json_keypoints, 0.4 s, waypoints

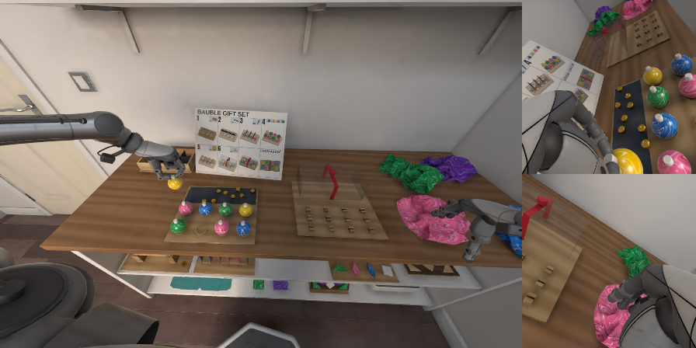R 477 -400 959, 0 0 -100, 100 0 0, 104, tips 9 -10 133, 25 112 135, 6 113 135, -11 113 131. L 495 431 952, 0 0 -100, -59 81 0, 0, tips 18 -39 122, 19 -63 123, 7 -48 68, -11 -47 60. Base. Head 14 42. Camera 134 20 1373, 72 18 -67, 24 -97 0
{"right": {"points": [477.7, -399.9, 1078.8, 415.6, -400.1, 958.9, 539.3, -400.0, 958.7], "thumb": [8.8, -10.0, 133.1], "index": [24.9, 112.3, 134.9], "middle": [6.5, 112.7, 135.3], "ring": [-11.4, 113.1, 131.3]}, "left": {"points": [494.9, 431.3, 1071.8, 489.1, 439.0, 951.8, 500.8, 422.8, 951.9], "thumb": [17.9, -39.3, 121.5], "index": [18.7, -63.3, 123.2], "middle": [7.0, -47.8, 68.2], "ring": [-10.8, -47.1, 60.3]}, "base": [0.0, 0.0, 0.000], "head": [0.244, 0.733]}

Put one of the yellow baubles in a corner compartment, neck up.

{"right": {"points": [477.9, -399.7, 1078.7, 415.7, -400.0, 958.9, 539.4, -399.9, 958.6], "thumb": [8.8, -9.9, 133.1], "index": [24.9, 112.2, 134.9], "ring": [-11.4, 113.0, 131.4]}, "left": {"points": [565.6, 526.7, 1063.0, 557.4, 531.9, 943.0, 575.0, 522.5, 943.1], "thumb": [17.7, -45.4, 119.7], "index": [19.5, -57.2, 120.5], "middle": [7.1, -47.9, 68.3], "ring": [-10.8, -47.2, 60.3]}, "base": [0.0, -0.1, 0.000]}
